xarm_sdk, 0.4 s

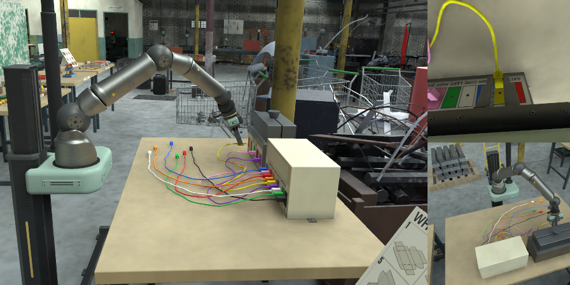R 690 291 69, 39 0 -92, -1 100 0, 14. Base. Camera 408 -1395 533, 9 96 -27, 100 -9 3
arm.set_servo_cartesian([690.5, 290.7, 69.3, 179.8, 22.8, -179.8])
arm.set_gripper_position(106)
base.move(0.0, 0.0, 0.0)

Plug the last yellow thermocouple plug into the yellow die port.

arm.set_servo_cartesian([697.1, 289.6, 67.1, 180.1, 22.3, -179.5])
arm.set_gripper_position(0)
base.move(0.1, 0.1, 0.0)
